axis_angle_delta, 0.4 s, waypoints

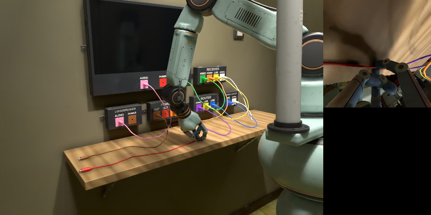R 361 87 812, 3 -57 -82, 4 -82 57, 14, tips 0 28 102, 8 0 141, -8 0 142. Base. Camera -368 763 1171, 81 -54 -22, -56 -83 -1

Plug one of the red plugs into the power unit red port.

position: -0.2 -2.0 4.3; rotation: -0.01 0.01 1.00 16.2; gripper: 1.7; thumb: 0.0 0.0 0.0; index: -1.7 -0.3 -1.0; middle: 1.9 -0.3 -1.2
base: 0.0 0.0 0.0
